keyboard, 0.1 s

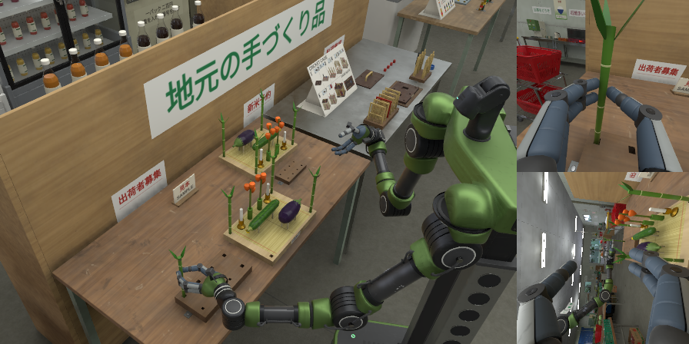R 360 1064 1480, -85 3 -53, -8 98 18, 75, tips 0 -47 145, 12 45 147, -12 45 147. L -214 1208 923, -91 5 41, 41 0 91, 9, tips 0 13 145, 12 -12 147, -12 -13 146. Base. Camera 1372, 2 64 77, 100 -3 0

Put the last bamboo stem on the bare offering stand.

L> d13 r11 w8 x9
